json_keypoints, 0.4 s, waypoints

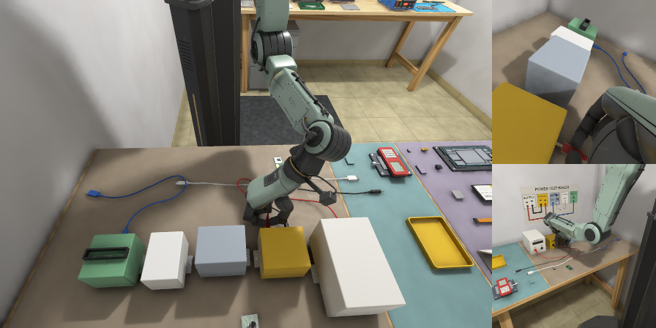R 371 -417 26, 20 -10 -97, -85 -51 -13, 0, tips 23 43 129, 24 67 131, 8 54 75, -14 52 67. Base. Camera 453 -672 564, -33 56 -76, 84 54 3
{"arm": {"points": [346.1, -405.4, 143.0, 379.1, -412.1, 27.5, 362.1, -422.3, 24.9], "thumb": [22.7, 43.3, 129.0], "index": [24.5, 66.9, 131.4], "middle": [8.1, 53.9, 75.4], "ring": [-13.5, 51.5, 67.1]}, "base": [0.0, 0.0, 0.000]}

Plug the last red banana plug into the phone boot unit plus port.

{"arm": {"points": [347.6, -408.5, 143.1, 380.9, -415.2, 27.6, 363.5, -425.6, 25.0], "thumb": [24.6, 52.8, 124.5], "index": [26.5, 57.9, 125.9], "middle": [8.1, 54.0, 75.8], "ring": [-13.6, 51.6, 67.1]}, "base": [0.0, 0.2, 0.000]}
